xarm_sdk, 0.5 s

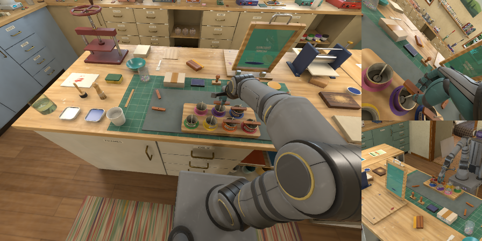R 472 15 108, 0 0 -100, 100 -5 0, 12, tips 12 27 104, 20 51 105, 5 52 105. Base. Head 6 54. Camera 12 166 573, 58 6 -81, 10 -99 0
arm.set_servo_cartesian([472.3, 14.7, 107.7, 179.9, 0.1, 87.4])
arm.set_gripper_position(126)
arm.move_thumb(12.1, 26.6, 104.2)
arm.move_index(20.3, 50.6, 104.9)
arm.move_middle(5.0, 51.6, 104.7)
base.move(0.0, 0.0, 0.0)
head.move(5.8, 54.5)

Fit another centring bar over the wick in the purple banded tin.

arm.set_servo_cartesian([471.7, 13.7, 76.9, 180.2, 0.2, 87.3])
arm.set_gripper_position(0)
arm.move_thumb(13.2, 30.6, 103.2)
arm.move_index(19.8, 48.0, 104.3)
arm.move_middle(4.9, 49.7, 104.1)
base.move(0.0, -0.1, 0.0)
